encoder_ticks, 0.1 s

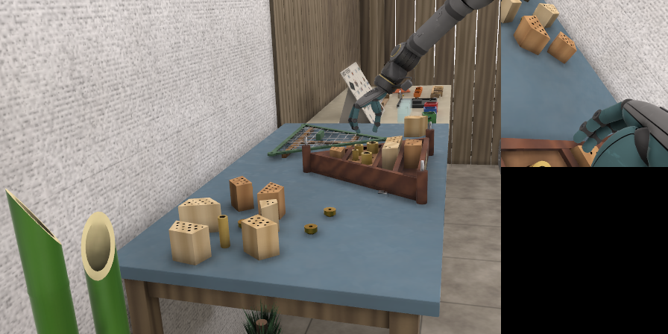R joints 10 20 -11 112 59 28 -83, 513 -83 151, 1 1 -100, 96 27 1, 33, tips 13 16 105, 20 62 106, 5 62 105. Torso joints 583. Base. Camera 291 1367 491, 35 -89 -28, -93 -35 -8
2157,2277,1923,3322,2720,2371,1104,33,13,16,105,20,62,106,5,62,105,583,0,0,2048

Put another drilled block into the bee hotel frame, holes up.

2156,2275,1921,3321,2716,2373,1109,33,13,16,105,20,62,106,5,62,105,583,0,0,2048
